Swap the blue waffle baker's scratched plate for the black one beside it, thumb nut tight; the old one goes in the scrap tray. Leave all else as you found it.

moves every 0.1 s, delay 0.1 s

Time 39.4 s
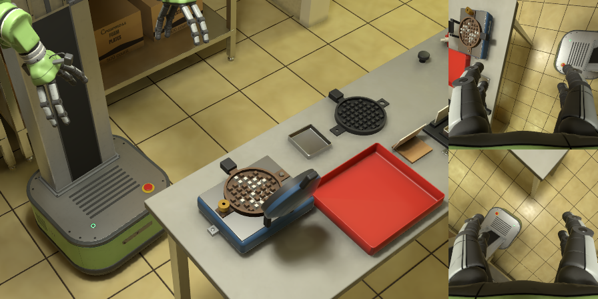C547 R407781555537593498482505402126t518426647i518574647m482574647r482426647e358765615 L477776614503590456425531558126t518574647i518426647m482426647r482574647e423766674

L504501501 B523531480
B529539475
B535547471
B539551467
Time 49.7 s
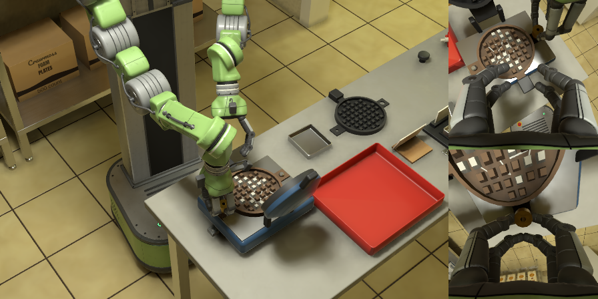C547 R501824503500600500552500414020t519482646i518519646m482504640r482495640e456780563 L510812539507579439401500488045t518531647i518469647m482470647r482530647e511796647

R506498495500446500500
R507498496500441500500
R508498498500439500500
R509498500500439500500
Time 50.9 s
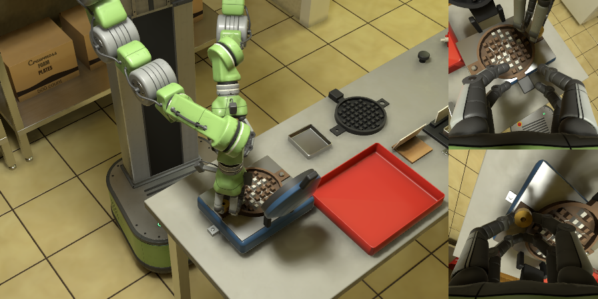C547 R509824504500600500509500600020t519482646i518519646m482504641r482495641e460771564 L511813539507579439401499488045t518531647i518469647m482470647r482530647e511796648

R496499510500439500500
R494499509500440500500
R493499508500440500500
R492499507500440501500
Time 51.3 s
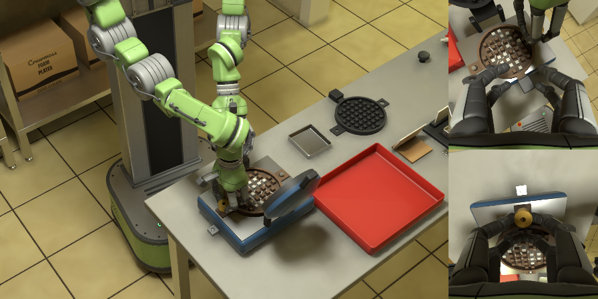C547 R508824508500600500430500572020t519482646i518519646m482504641r482495641e458770567 L511813540507579439401499488045t518531647i518469647m482470647r482530647e511796648

R490499505500440500500
R489499503500439500500
R489499501499439500500
R489499499499439500500
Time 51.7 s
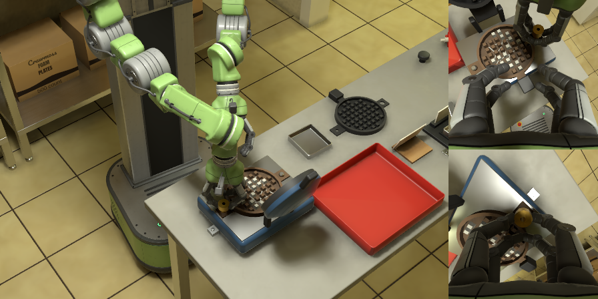C547 R505824510500600500400500494020t519482646i518519646m482504641r482495641e455767569 L511813540507579439401499488045t518531647i518469647m482470647r482530647e511796647

R490499497500439500500
R491499495500440501500e498485497 Le500501499
R493499494500442501500e499487497 Le500502499
R495499494500450500500e499497496
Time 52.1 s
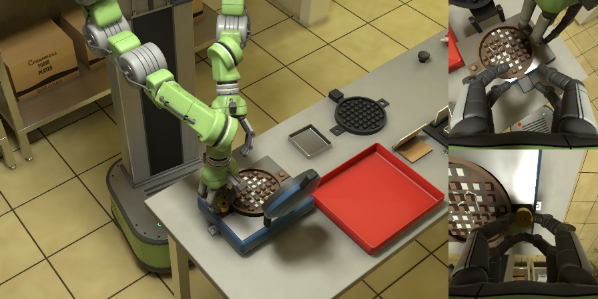C547 R501824508500600500431500428020t519482646i518519646m482504641r482495641e454764569 L510812539507579439401499488045t518531647i518469647m482470647r482530647e511796647

R496499495500462500500e500504497 Le500499500
R498499497500479500500e500500498 Le500498500
R499499499500492500500
Ri501452467
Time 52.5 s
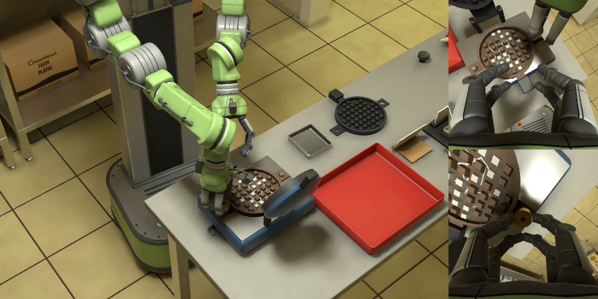C547 R500824506500600500470500405020t519482646i518519646m482504641r482495641e454762568 L510813540507579439401500488045t518531647i518469647m482470647r482530647e511796647

Rt499534480i501452467
Rt499527487i501461478m500475484r500525485
R500500500499502500500t500510497i501485495m500491496r500509496
R500500501499506500500t501500500i500500501m500500501r500500501
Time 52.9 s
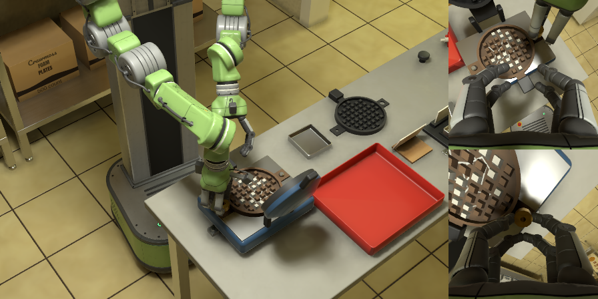C547 R500824506500600500469500405021t518481646i518519646m482504641r482494641e454763568 L510813540507579439401499488045t518531647i518469647m482470647r482530647e511796647

R500500503500518500500t501499500i500501500m500501500r500499500
R502500505500531500500t500499499i500502499m500501499r500499499
R504500506500545500500t500499499i500502499m500501499r500499499
R505500506500554499500t500497500i500504500m500507501r500493501
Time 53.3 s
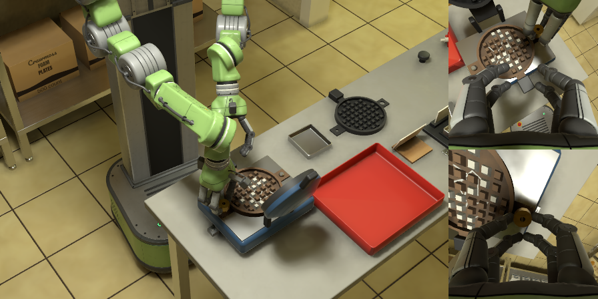C547 R501824508500600500435499424028t519478646i518522646m482507642r482492641e454765569 L510813539507579439401499488045t518531647i518469647m482470647r482530647e511796647

R506499506500559499500t500496500i500504500m500513503r500489503
R507499505500559500500m500514504r500488504
R509499503500560500500t500499500i500501500m500511503r500490503
R509500501500560500500m500507502r500493502
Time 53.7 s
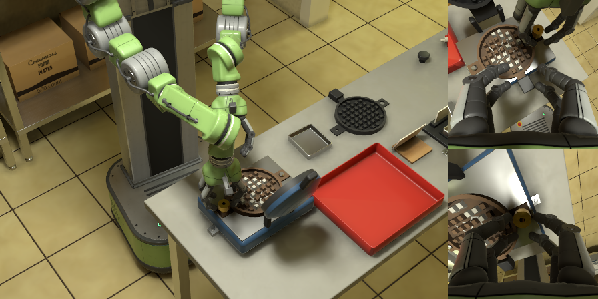C547 R504824509500600500400500498035t519474646i518525646m482520645r482480645e456769569 L510812540507579439401500488045t518531647i518469647m482470647r482530647e511796647

R508500499500560500500
R508499497500559500500
R507499495499559500500
R505499494499560500500m500501500
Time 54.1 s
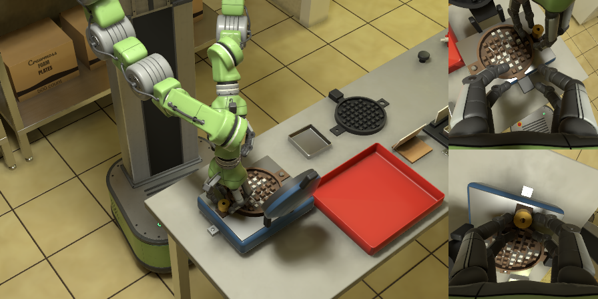C547 R508824508500600500432500573034t519475646i518525646m482523646r482476646e458771566 L510813539507579439401500488045t518531647i518469647m482470647r482530647e511796647

R503499493500560499500
R502499492500560499500
R500499492500559500500
R498499492500560500500
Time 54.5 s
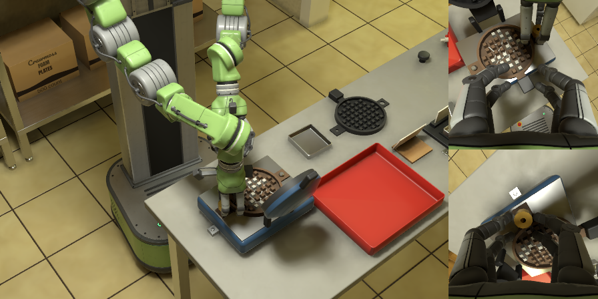C547 R509824504500600500509500600034t519475646i518525646m482524646r482476646e460773563 L510813539507579439401500488045t518531647i518469647m482470647r482530647e511796647

R496499493500560500500
R495499493500559500500
R493499494499559500500
R492499496499560500500
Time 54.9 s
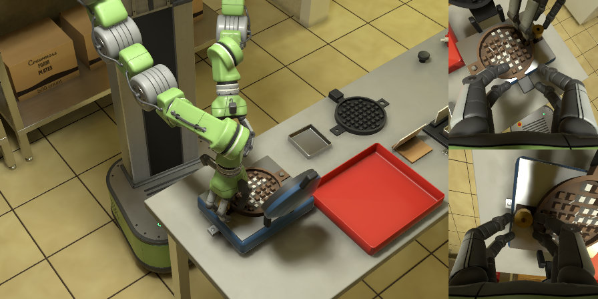C547 R507824501500600500580500559034t519475646i518525646m482524646r482476646e460776561 L510813539507579439401499488045t518531647i518469647m482470647r482530647e511796647

R491500498500560500500
R491499499500560499500
R490499501500560499500
R490500504500559500500
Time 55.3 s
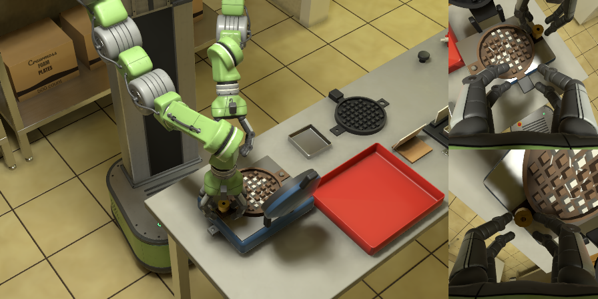C547 R503824500500600500598500479034t519475646i518525646m482524646r482476646e458779561 L510813539507579439401499488045t518531647i518469647m482470647r482530647e511796647

R492500506500559500500
R493499506500558500500
R494499506500549500500
R496499506500537500500
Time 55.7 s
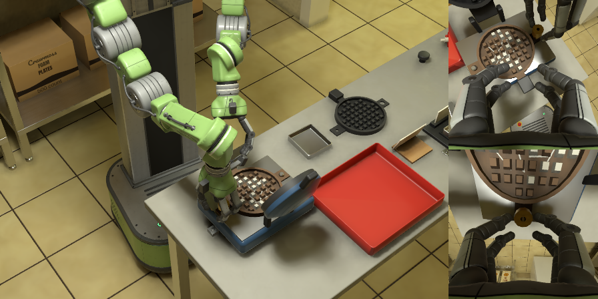C547 R501824502500600500560500420034t519475646i518525646m482524646r482476646e457782562 L510813540507579439401499488045t518531647i518469647m482470647r482530647e511796647

R498499504500521500500
hold
hold
hold
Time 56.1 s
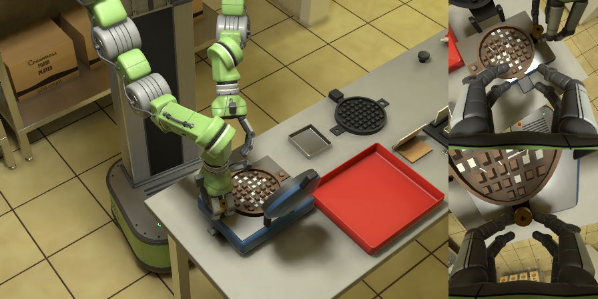C547 R500824503500600500537500407034t519475646i518525646m482524646r482476646e456784563 L510813539507579439401499488045t518531647i518469647m482470647r482530647e511796647

R500500500500498500500t499505500i500495500m500495500r500504500
R500500500500494500500t499510500i500490500m500490500r500510500
R501499499500483500500t500511500i500489500m500489500r500511500
R502498497500470500500t500502499i500496499m500496499r500504499
R504499495500456500500t500514493i500477489m500481490r500519491
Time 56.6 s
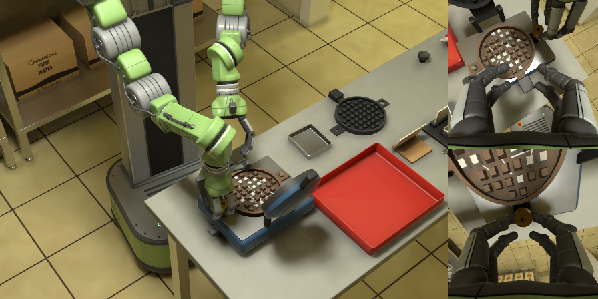C547 R501824503500600500552500414024t518481647i518520648m482515646r482485646e457782562 L510812540507579439401500488045t518531647i518469647m482470647r482530647e511796647

R507500495500446500500t500527485i500460476m500466478r500533479
R508499496500442500500t500533481i500454468m500462473r500537473
R508498498500442500500t500532481i500455470m500471479r500529479
R509498500500441499500t500534480i500453468m500469478r500532477
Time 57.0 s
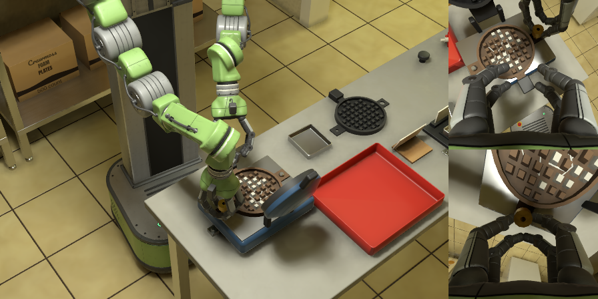C547 R503824500500600500596500473021t519482645i518519646m482504640r482495640e459779560 L510813539507579439401500488045t518531647i518469647m482470647r482530647e511796647

R509498502500441499500t500534481r500532478
R509498504500441500500
R508498506500441500500
R506498508500441500500
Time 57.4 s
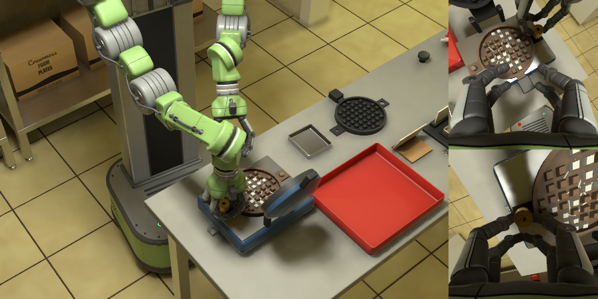C547 R507824501500600500585500553021t519482645i518519646m482505640r482495641e461776561 L510813539507579439401500488045t518531647i518469647m482470647r482530647e511796647

R505498509500441500500
R503498510500441500500
R501498511500442500500
R499498511500441500500
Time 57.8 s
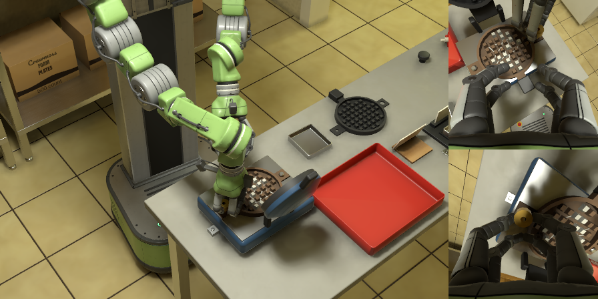C547 R509824504500600500518500598021t519482645i518519646m482505640r482495641e461775563 L511813539507579439401499488045t518531647i518469647m482470647r482530647e511796647

R497498510500441500500
R495498510500442500500
R493498509500441500500
R492498507500441500500
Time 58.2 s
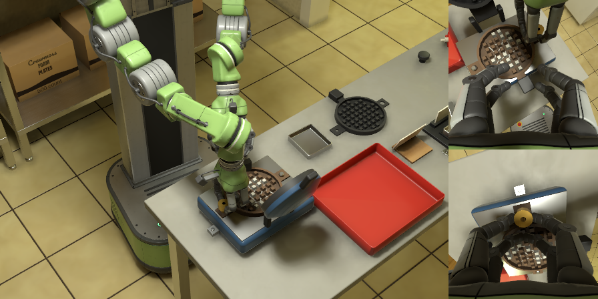C547 R509824508500600500439500580021t519482645i518519646m482505640r482495641e459773566 L511813540507579439401499488045t518531647i518469647m482470647r482530647e511796647

R490498505500441500500
R490498503500441500500
R489498502500441501500
R489498499500441500500
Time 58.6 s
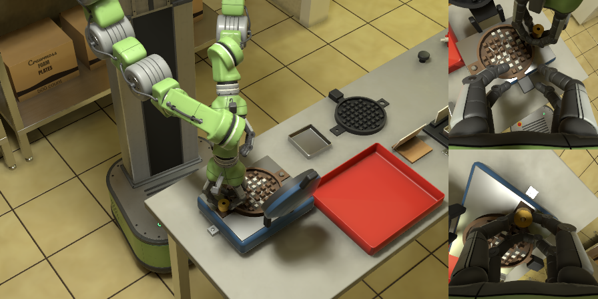C547 R505824510500600501400500508021t519482645i518519646m482505640r482495641e456771568 L510812540507579439401499488045t518531647i518469647m482470647r482530647e511796647

R490499497500442500500
R491498496499442500500
R492498494499443500500
R494498494500451500500
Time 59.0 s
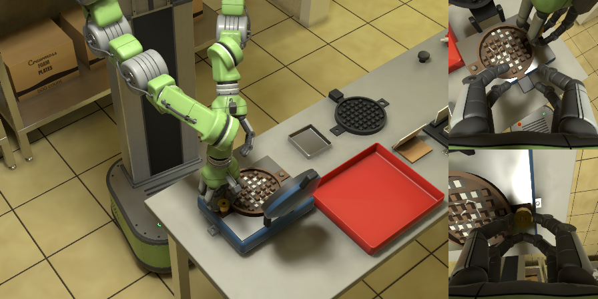C547 R501824509500600500426500432021t519482645i518519646m482505640r482495641e454768569 L510812540507579439401499488045t518531647i518469647m482470647r482530647e511796647

R496498495500463500500
R498499497499479500500
hold
hold
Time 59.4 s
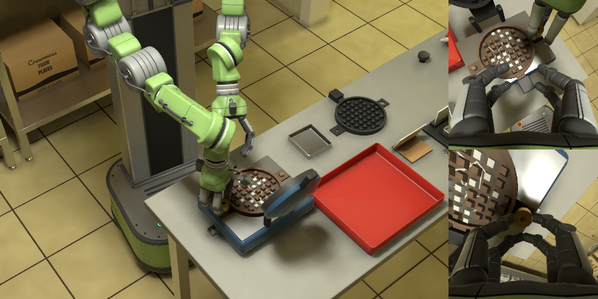C547 R500824507500600500463500407021t519482645i518519646m482505640r482495641e454766568 L510813539507579439401499488045t518531647i518469647m482470647r482530647e511796647

hold
R500498500500502500500t500526487i501462479m500475485r500525484
R500498501500506500500t500509497i500485495m500491496r500509496
R501499503500518500500t500499500i500500501m500499500r500500501
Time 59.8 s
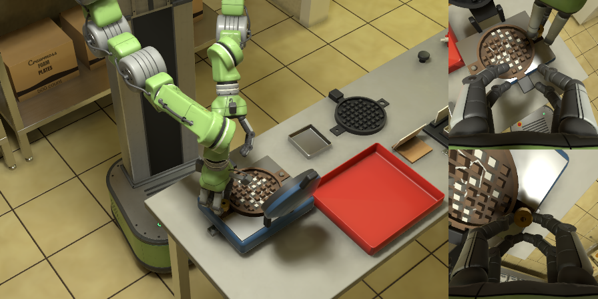C547 R500824507499600500461500408021t519481646i518519646m482505641r482495642e454766568 L510813540507579439401499488045t518531647i518469647m482470647r482530647e511796647

R502499505500531500500t500499500i500501500m500501500r500499500
R505499506500545500500t500499499i500502499m500501499r500499499
R506500506500554500500t500499499i500502499m500501499r500499499
R508499505499559500500t500498500i500503500m500503500r500497500
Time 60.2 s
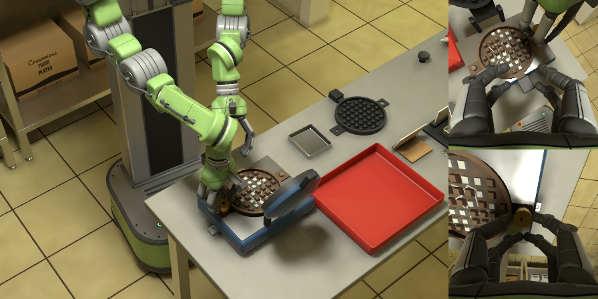C547 R502824509499600500417500445028t519478646i518522646m482507641r482492642e455769569 L510813539507579439401500488045t518531647i518469647m482470647r482530647e511796647

R508499504500560499500t500498500i500503500r500498500
R509499502500560499500i500501500m500504501r500496501
R508500500500560500500t500499500m500510503r500490502
R508499498500559500500t500500501i500500501m500512504r500488504
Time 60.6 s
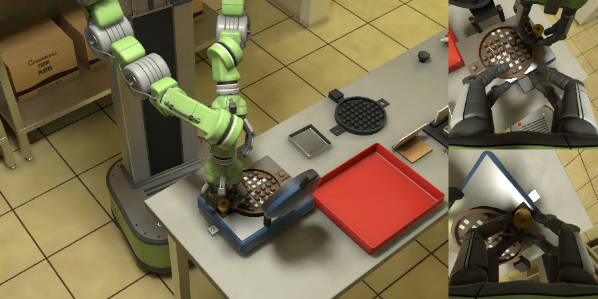C547 R505824509500600500401500515032t519476646i518524646m482510642r482490642e456772568 L510813539507579439401500488045t518531647i518469647m482470647r482530647e511796647

R507499496500559500500m500511504r500489504
R507499495500560500500m500507502r500493502
R505499494500560500500m500504501r500496501
R503499493499560500500
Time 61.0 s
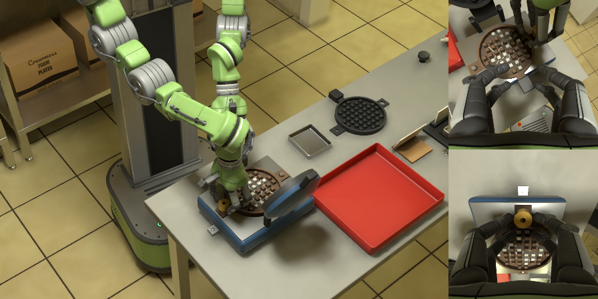C547 R509824507500600500455500589032t519476647i518524647m482523646r482477646e460774565 L510813539507579439401500488045t518531647i518469647m482470647r482530647e511796647

R501499492499559500500t500499500
R499499492500560500500r500499500
R498499492500559500500i500501500
R496499493500560500500
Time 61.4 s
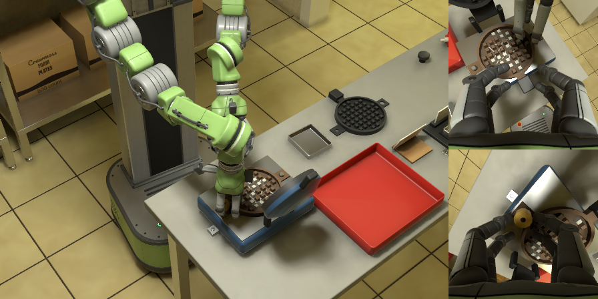C547 R509824503500600500536500593033t519475647i518524647m482524646r482476646e461776562 L510813540507579439401500488045t518531647i518469647m482470647r482530647e511796647

R494499493500560500500
R492499495500560500500
R492499497499559500500
R491499498499559500500
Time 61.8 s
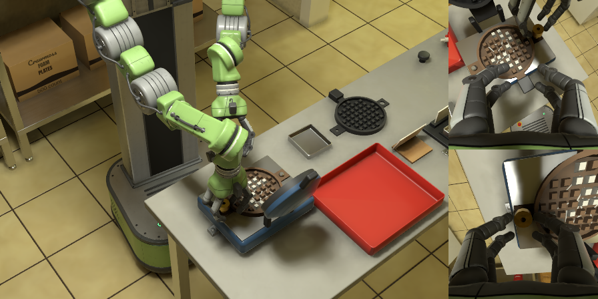C547 R507824501500600500590500544034t519475647i518525647m482524646r482476646e460777560 L510813539507579439401499488045t518531647i518469647m482470647r482530647e511796647

R490499500500559500500
R490499502500559500500
R491499504500559500500
R492499505500560500500
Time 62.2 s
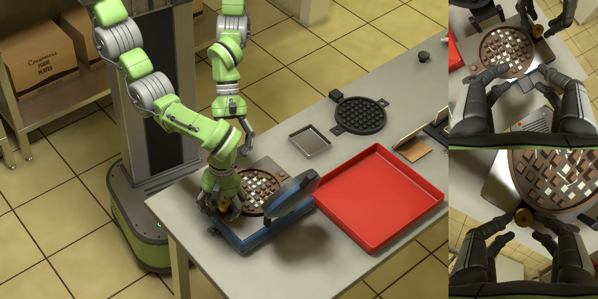C547 R502824501500600500588500453034t519475647i518525647m482524646r482476646e458781561 L510813539507579439401499488045t518531647i518469647m482470647r482530647e511796647

R493499507500558500500
R495499507500549500500
R497499506500537500500
R498500504500521500500
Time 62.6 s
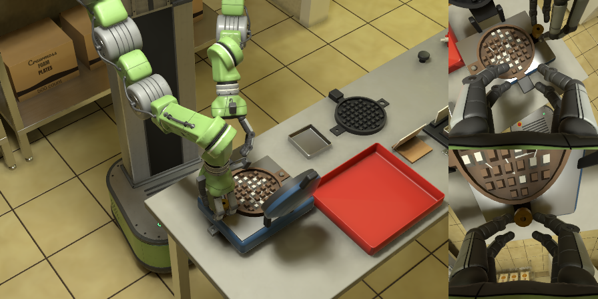C547 R500823503500600500538500407034t519475647i518525647m482524646r482476646e457784562 L510813540507579439401499488045t518531647i518469647m482470647r482530647e511796647

hold
R500500501500501500500
hold
hold
R499499500500498500500t500503500i500496500m500498501r500502500
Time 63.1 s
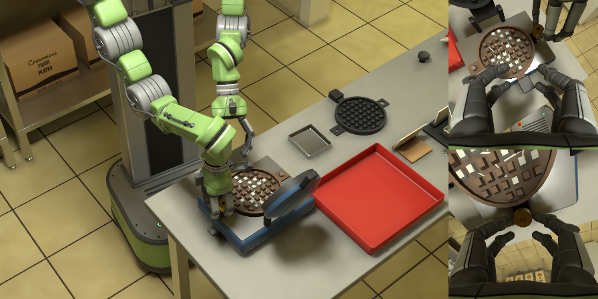C547 R500824504500600500531500405034t519475647i518525647m482524646r482476646e457785563 L510813539507579439401499488045t518531647i518469647m482470647r482530647e511796647

R500499500500494500500t500508500i500491499m500493500r500508500
R501499499500483500500t500512500i500488500m500489500r500512500
R502499497500470500500t500504499i500494498m500494498r500505499
R503499495500456500500t500516493i500476489m500479490r500521490
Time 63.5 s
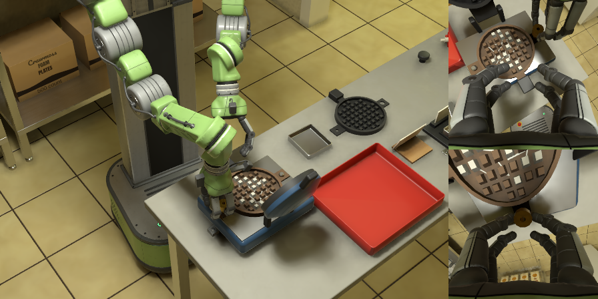C547 R501824503500600500546500411024t519480648i518521648m482516646r482484647e457783562 L510812540507579439401500488045t518531647i518469647m482470647r482530647e511796647

R505499495499447500500t500528484i500459474m500465478r500534478
R507499496499442500500t500534480i500452467m500462473r500538473
R508498498500441500500i500454468m500471479r500529479
R509498500500441500500t499535480i500451467m500469478r500532478
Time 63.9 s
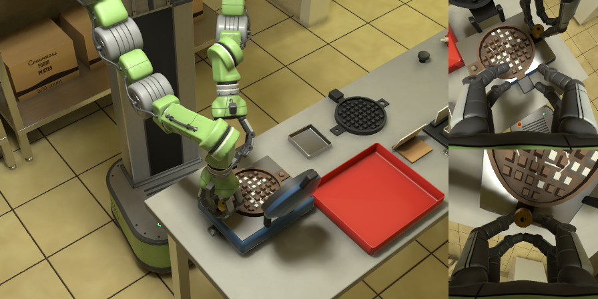C547 R503824501500600500594500466021t519482646i518519646m482504640r482495640e459780560 L510813539507579439401499488045t518531647i518469647m482470647r482530647e511796647

R509498501500441500500
R508498503500441500500
R508498505500441500500
R507498507500441500500e502491503 Le500501499
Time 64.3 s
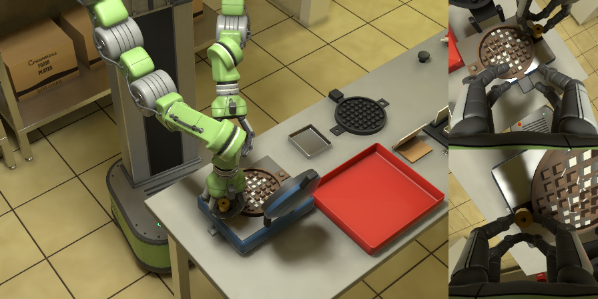C547 R507824501500600500588500547021t518482646i518519646m482504640r482495641e461778561 L510813539507579439401500488045t518531647i518469647m482470647r482530647e511796647

R505498508500442500500
R504498509500441500500
R502498510500441500500
R500498510500441500500
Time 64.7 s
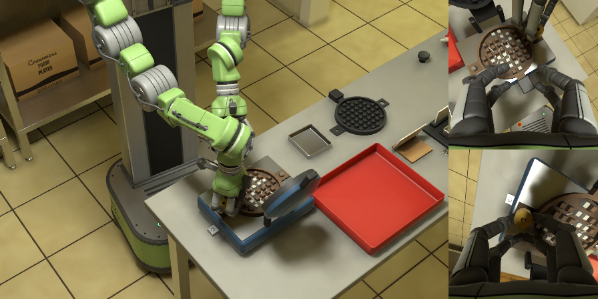C547 R509824504500600500525500597021t518482646i518519646m482504640r482495641e461775563 L510813539507579439401499488045t518531647i518469647m482470647r482530647e511796647

R498499510500441500500
R496499509500441500500
R495498509500441500500
R493499507500442500500
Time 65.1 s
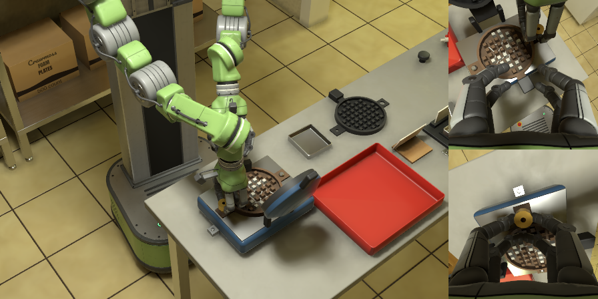C547 R508824507500600500445500583021t518482646i518519646m482504640r482495641e459774566 L511812540507579439401499488045t518531647i518469647m482470647r482530647e511796647

R492499506500442500500
R491499504500441501500
R490499503500441501500
R490499501500441500500
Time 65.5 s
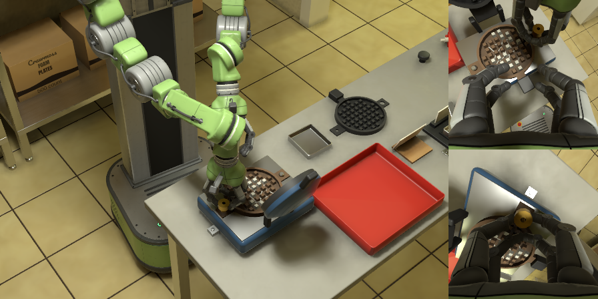C547 R505824509500600500401500515021t518482646i518519646m482504640r482495641e456772568 L510812540507579439401499488045t518531647i518469647m482470647r482530647e511796647

R490499499500441500500
R491499497500442500500
R492499495500443500500
R494499495500451500500
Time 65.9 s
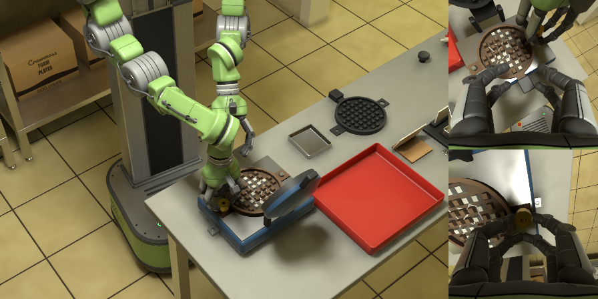C547 R502824509500600500422500438021t518482646i518519646m482504640r482495641e454769568 L510812540507579439401499488045t518531647i518469647m482470647r482530647e511796647

R495499496500463500500t501535480i499451467
R497499498499479500500i499451467
Ri498451467
Ri498451467
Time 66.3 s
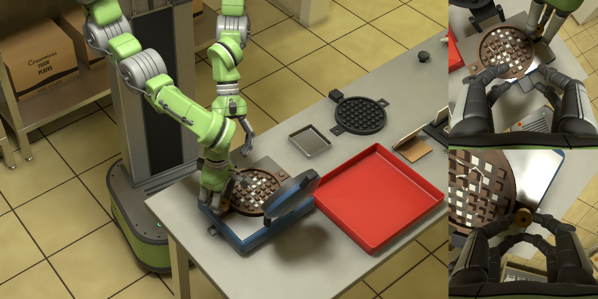C547 R501824507500600500457500410021t518482646i518519646m482504640r482495641e454768568 L511813539507579439401499488045t518531647i518469647m482470647r482530647e511796647

Ri498451467
Rt500527486i499460478m500475484r500525484e501494498
R500499500500502500500t500510497i499485495m500491496r500509496
R500499501500506500500t500499500i500500501m500500501r500500501
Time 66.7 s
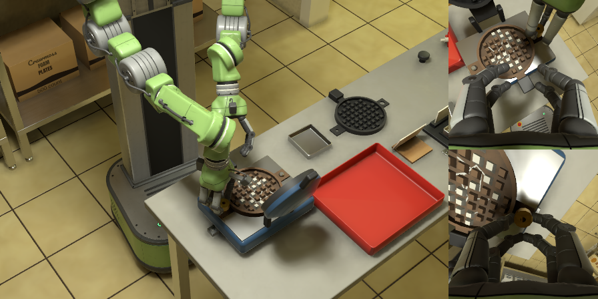C547 R501824507500600500456500410022t519482646i518519646m482505641r482495641e454767568 L510812540507579439401499488045t518531647i518469647m482470647r482530647e511796647

R501499503500518500500t500499500i500501500m500501500r500499500
R502500504500531500500t500499499i500502499m500501499r500499499
R504500505500545500500t500499499i500502499m500501499r500499499
R506499505500554500500t500496500i500505500m500507501r500493501
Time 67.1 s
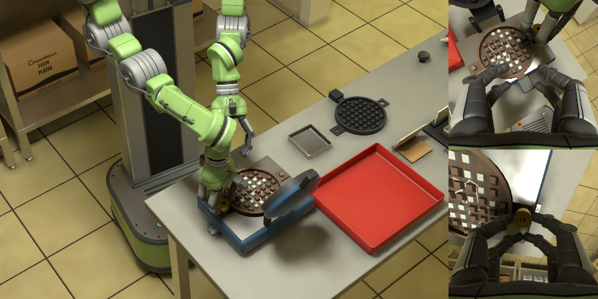C547 R501824508500600500431500428027t518478646i518521646m482507641r482492642e454768568 L510813539507579439401500488045t518531647i518469647m482470647r482530647e511796647

R508499505500558500500t500496500i500504500m500512503r500488503
R509499504500559500500i500502500m500513504r500487504
R508499502500559500500t500499500m500511503r500490503
R508499499500560500500t500501500m500507502r500494502
